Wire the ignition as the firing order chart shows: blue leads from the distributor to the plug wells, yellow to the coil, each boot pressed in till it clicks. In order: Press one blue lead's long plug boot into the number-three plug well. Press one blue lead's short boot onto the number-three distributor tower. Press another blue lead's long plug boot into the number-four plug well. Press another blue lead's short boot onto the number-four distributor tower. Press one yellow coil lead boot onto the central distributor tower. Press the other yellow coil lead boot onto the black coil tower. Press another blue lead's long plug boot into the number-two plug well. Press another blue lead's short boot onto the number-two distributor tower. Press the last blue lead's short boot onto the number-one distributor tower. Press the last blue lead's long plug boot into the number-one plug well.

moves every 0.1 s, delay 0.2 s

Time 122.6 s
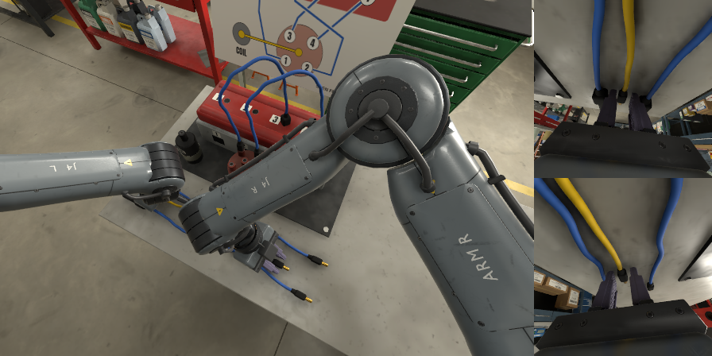C564 R507658271548584473550499587026e529548295 L418658319452584527451500413024e407549273 E490564

hold
hold
hold
hold
hold
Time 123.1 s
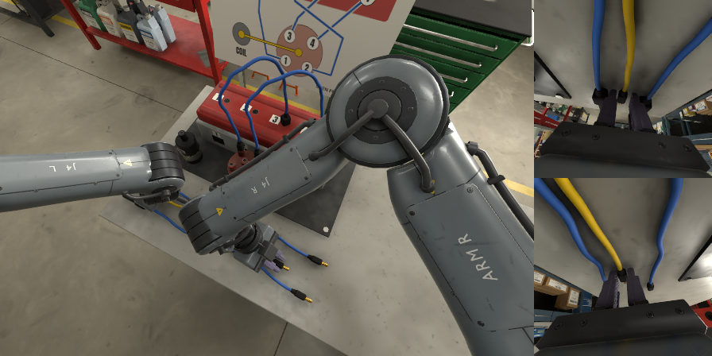C564 R507658271548584473550499587015e529548295 L418658319453584527451500413018e407549273 E490564

hold
hold
R499491501 L499491501
R499482501 L499482502
R497478502503498502500 L498478503503500496500
R496479504506497503500 L498480504507499492500
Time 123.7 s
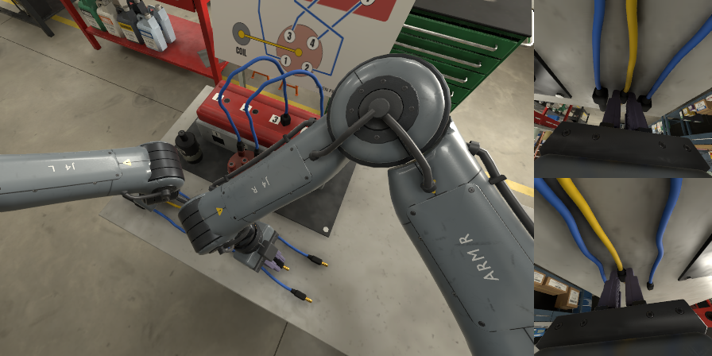C564 R507656272548584473550499587014e529547294 L418656319452584527451500413014e406548273 E490564

R494481504508496504500 L496482505509499489500
R494483505509495504500 L496484506511499487500e457504469
R494485506510495505500 L497486507512499485500e452514464
R494487507510494506500 L496489506511499485500e455519462
R494489508510494506500 L496489506510500485500e461517461
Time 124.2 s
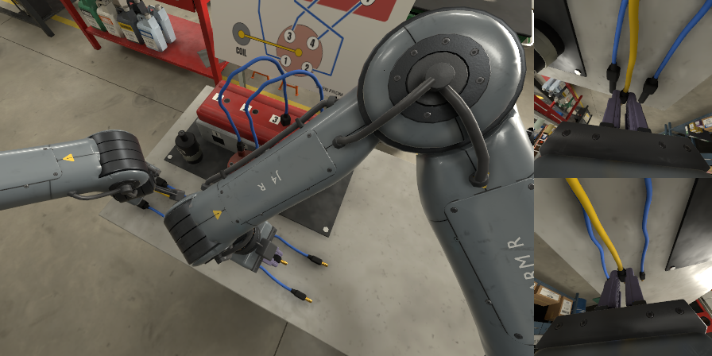C564 R504645274544589486545492589014e532536292 L417645322465586538454519413014e392543261 E490564

R494490508510495507500 L496490506510500484500e467515461
R494490508510495507500 L497490507510499483500e473513463
R495489509509495507500 L498490506509499483500
R495489510509496508500 L498489506508499483500
R494490510508496509500 L499489506507499483500
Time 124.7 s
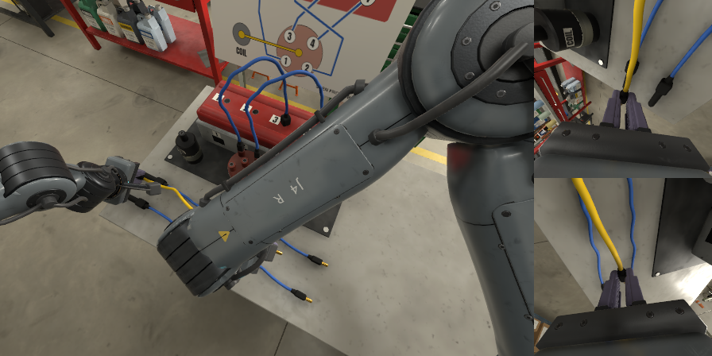C564 R501639278533594508537479591014e535528289 L415640325490584554466548419014e372552241 E490564

R495489510508496509500 L499489505506499482500
R496488511508497509500 L499488505506499482500
R496488512508497510500 L500486505505498482500
R496488512508498510500 L501485504504497482500
R497487512507499510500 L501485504503496482500
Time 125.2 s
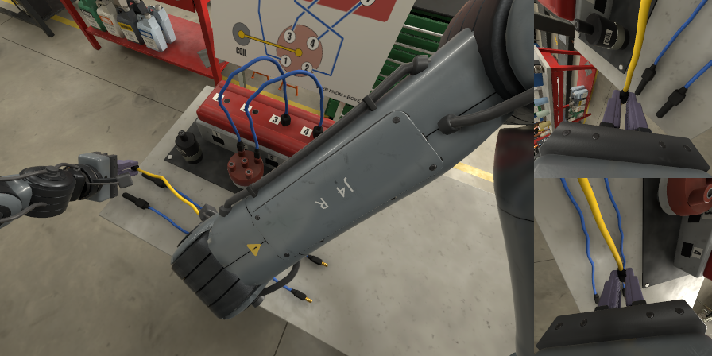C564 R498633284516595525534471589014e542521287 L414633328515575564487566426014e363559224 E490564

R496486513506500511500 L501485504502496482500
R496487514506501512500 L503484504501495482500
R497487514506502512500 L504483504500494482500
R497486514506503512500 L504484503499494483500
R496486514505504512500 L505484503499493483500
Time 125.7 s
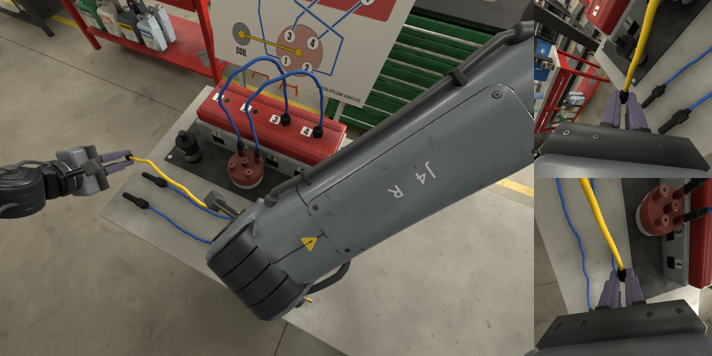C564 R496626291496592538540467585014e553517287 L415625331534563570516569429014e361563215 E490564

R496488513505504512500e518497499 L506485503498491484500
R497488514505506512500e516497499 L507485503497490485500
R497488515505507512500e514499500 L507486504496490485500
R497490514504508512500e512501501 L508487504496489486500
R497491514504508512500e509501500 L509488504496488487500
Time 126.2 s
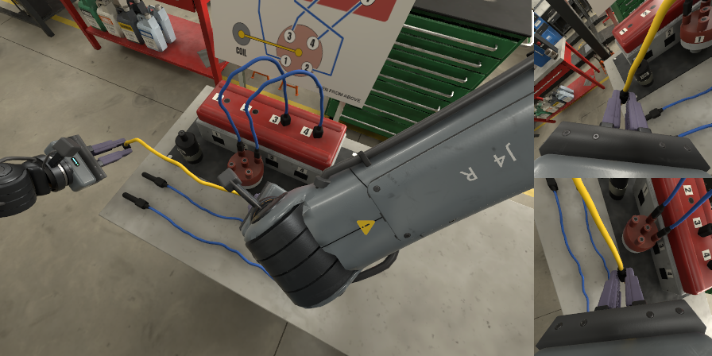C564 R494618298479585548554469578014e564516287 L418616332541554574547556432014e360564212 E490564

R496491514504509511500e504501501 L510490504496487487500
R496492514504510511500e500502501 L511492505496486488500
R496494515504510511500e496501501 L511493506496486489500e503493511
R496495515504510510500e492501501 L512495506496486490500
R496496514504511510500 L513497507496485490500
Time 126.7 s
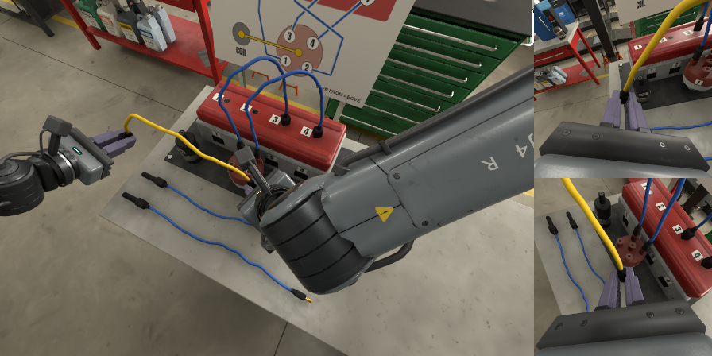C564 R492613306470575559572478565014e567516288 L423610335536550579574536443014e361563215 E490564

R496498514504512510500 L514499507496484491500
R495499514504512509500 L515501508496484492500
R495500515504511508500 L516503509496484492500
R495501515504511508500 L516504510497483492500
R495503516504512508500 L517505511497483493500
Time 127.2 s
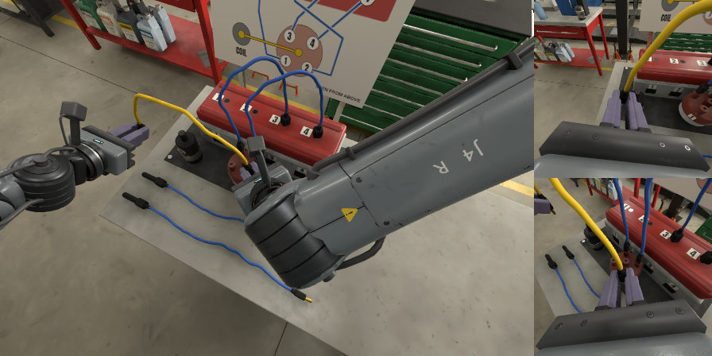C564 R490612314471565570588489547014e560518288 L430609338522551583592517466014e364560226 E490564

R495505515504511507500e470501494 L516507511497483494500
R496505515504509506500e470496490 L515509512498484495500
R497506514503507504500e478500494 L514511511498486496500
R497508513501504502500 L512512511499490497500
R497509513 L509512512500494498500
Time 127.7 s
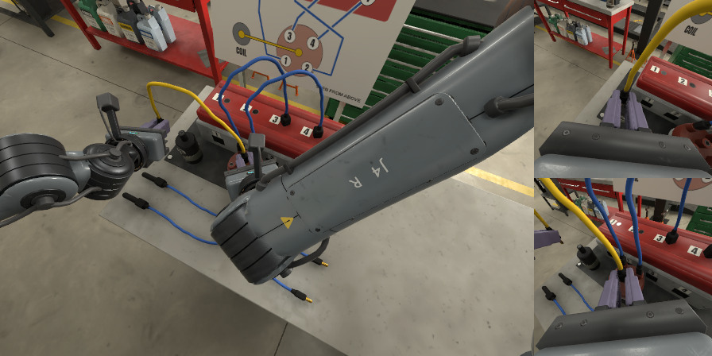C564 R487614323478556580596499527014e546519287 L439612344502554584600503496014e374556246 E490564

R497509510 L506510510e511500513
R498507506 L503508506e506500508
R499504503 L500504503
hold
R500500500
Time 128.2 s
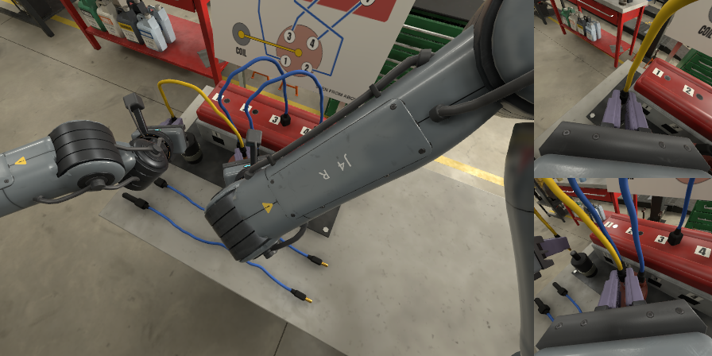C564 R486618329480555581597500524014e543523288 L443618350495554584600500506014e382556256 E490564

hold
hold
R500501499 L501501500
R499503499501500500500 L501502499500499500500
R499504500 L500503499
R500504500 L500503500
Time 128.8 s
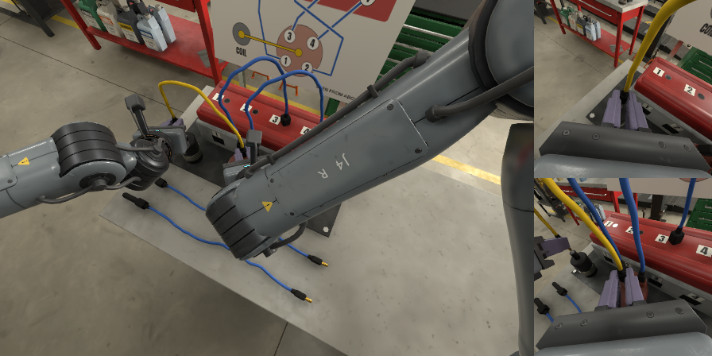C564 R486619329480555581597500524014e544523289 L443619350495554584600500506014e382557256 E490564

R500504500 L500504500
R500505500 L500505500
R500506500 L500506500
R500506500 L500506500
L500504500
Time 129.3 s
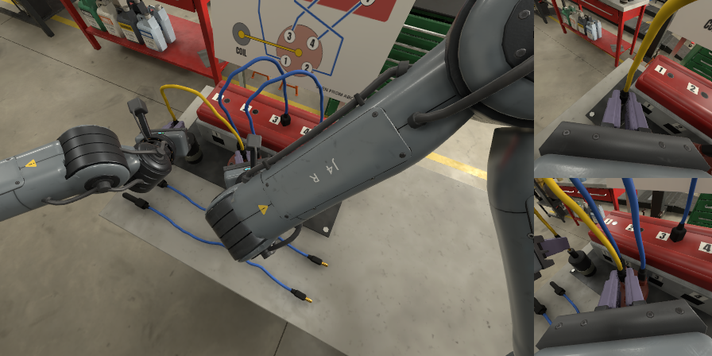C564 R486621329480554582597500524014e542525289 L443621350494554584600500507014e382558257 E490564

R499503500 L500503500
hold
hold
R500503500 L500505500
R500506500 L500507500
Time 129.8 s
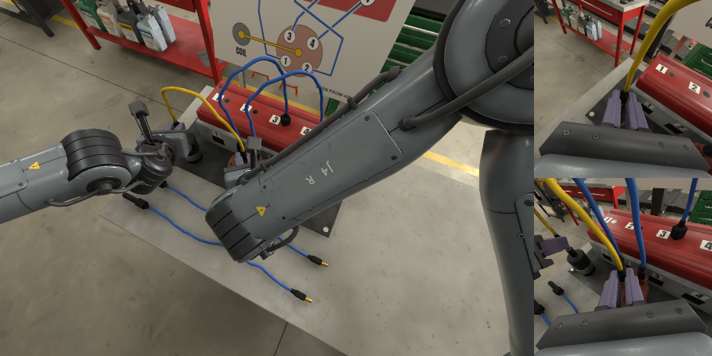C564 R486623329480554582597500524014e541526290 L443622350494554584600500507014e382559257 E490564

R500508500 L500508500
R500509500 L500509500
R500511500 L500511500
R500512500 L500513500
R500511500 L500513500
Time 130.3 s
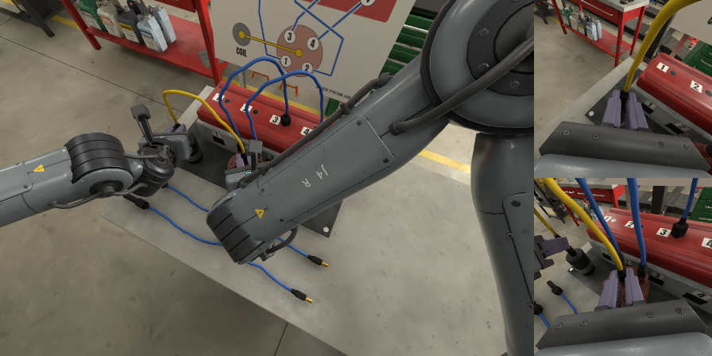C564 R486624329480553582597500524014e540527290 L443624350494553584600500507014e382560257 E490564

R500512500 L500511500
R500513500
hold
hold
R500507500 L500506500
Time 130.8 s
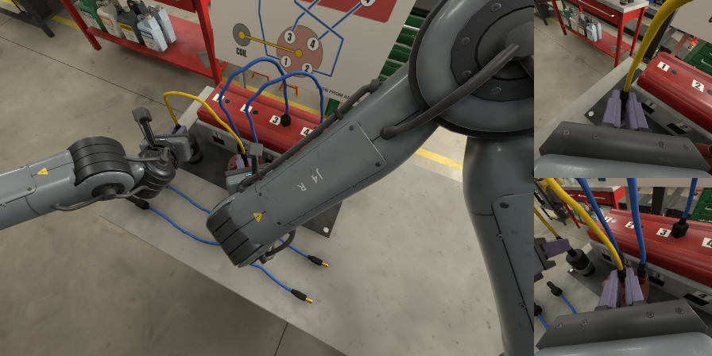C564 R486625329480551583597500524014e538528290 L443625350494553585600500507014e382561257 E490564

R500502500 L500502500
R500500500 L500499500
R500498500 L500498500
hold
hold
